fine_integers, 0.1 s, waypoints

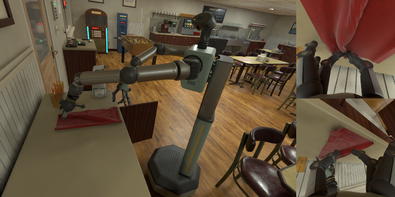R 511 327 981, 8 59 -81, -99 14 0, 30, tips 0 -25 145, 23 103 129, 0 23 146, -23 95 136. L 734 600 923, 41 20 -89, -66 74 -14, 0, tips 0 8 146, 23 -77 145, 0 -8 149, -23 -78 145. Camera -28 1111 1562, 31 -81 -49, -90 -41 11
51118,32660,98103,-17123,19694,5631,2954,0,-2463,14499,2303,10282,12903,0,2261,14636,-2303,9507,13555,73383,60017,92341,-9904,24773,404,0,0,842,14639,2303,-7735,14546,0,-815,14893,-2303,-7763,14523

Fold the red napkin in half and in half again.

51121,32658,98100,-17137,19705,5689,2935,0,-2520,14467,2303,10283,12922,0,2250,14641,-2303,10035,13075,73359,60147,92259,-9893,24775,432,15,0,1443,14438,2303,-9751,13367,0,-1222,14592,-2303,-9818,13276
